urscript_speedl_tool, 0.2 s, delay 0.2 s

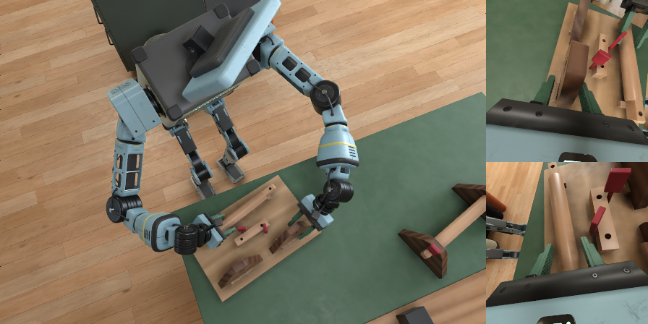R -106 1281 331, 53 73 43, 63 0 -78, 53. L 135 1250 300, -57 71 -41, -58 0 82, 46. Base. Camera 1331, -3 91 40, 100 4 0

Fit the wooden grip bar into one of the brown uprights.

speedl(in_tool([0.001, 0.001, 0.002, 0.00, 0.00, 0.00]), a=5) # right
rq_move(133) # right
speedl(in_tool([0.000, 0.000, 0.000, 0.00, 0.00, 0.00]), a=5) # left
rq_move(149) # left
set_base([0.000, 0.000, 0.00])
